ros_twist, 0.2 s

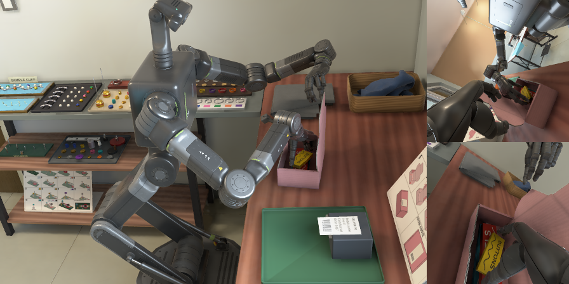R 463 12 60, 0 0 -100, 51 86 0, 96, tips 15 -12 123, 24 105 125, 6 106 125, -10 40 66, -21 39 59. L 524 187 193, 18 -60 -78, 51 73 -45, 50, tips 15 -14 124, 24 -80 126, 7 -80 125, -10 -40 66, -21 -39 60. Base. Camera 488 -1522 1083, -18 83 -52, 98 15 -10

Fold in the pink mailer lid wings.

right_twist: {linear: {x: -0.002, y: 0.002, z: 0.022}, angular: {x: 0.00, y: 0.00, z: 0.00}}
right_gripper: {position: 0.096}
right_thumb: {thumb_x: 0.000, thumb_y: 0.000, thumb_z: 0.000}
right_index: {index_x: 0.000, index_y: 0.000, index_z: 0.000}
right_middle: {middle_x: 0.000, middle_y: 0.000, middle_z: 0.000}
right_ring: {ring_x: 0.000, ring_y: 0.000, ring_z: 0.000}
right_little: {little_x: -0.002, little_y: 0.002, little_z: 0.007}
left_twist: {linear: {x: 0.000, y: 0.000, z: 0.000}, angular: {x: 0.00, y: 0.00, z: 0.00}}
left_gripper: {position: 0.050}
left_thumb: {thumb_x: 0.000, thumb_y: 0.000, thumb_z: 0.000}
left_index: {index_x: 0.000, index_y: 0.000, index_z: 0.000}
left_middle: {middle_x: 0.000, middle_y: 0.000, middle_z: 0.000}
left_ring: {ring_x: 0.000, ring_y: 0.000, ring_z: 0.000}
left_little: {little_x: 0.000, little_y: 0.000, little_z: 0.000}
cmd_vel: {linear: {x: 0.000, y: 0.000}, angular: {z: 0.00}}
